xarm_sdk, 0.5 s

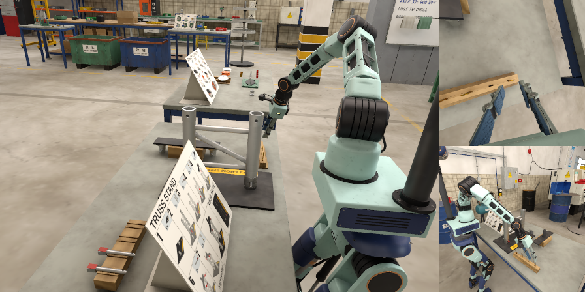R 214 -629 108, 23 -34 -91, 3 -93 36, 40. Base. Camera 322 783 671, 7 -90 -42, -99 -10 4
arm.set_servo_cartesian([214.0, -629.3, 107.8, 158.3, -11.8, 6.6])
arm.set_gripper_position(247)
base.move(0.0, 0.0, 0.0)

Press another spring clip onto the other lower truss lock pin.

arm.set_servo_cartesian([223.6, -641.3, 77.3, 158.6, -11.4, 6.9])
arm.set_gripper_position(210)
base.move(0.0, -0.1, 0.0)
